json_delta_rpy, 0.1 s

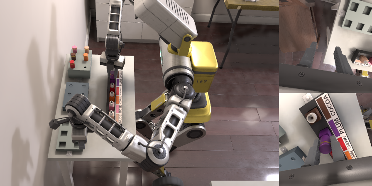R 325 -67 91, 0 -1 -100, -96 27 0, 23. L 421 378 207, 0 0 -100, 0 -100 0, 40. Base. Camera 301 938 1153, -8 -64 -76, -100 3 8

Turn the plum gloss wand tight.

{"right": {"position": {"x": -0.4, "y": 0.3, "z": -0.2}, "rotation": {"roll": 0.0, "pitch": -0.2, "yaw": -12.8}, "grip": 0.18}}
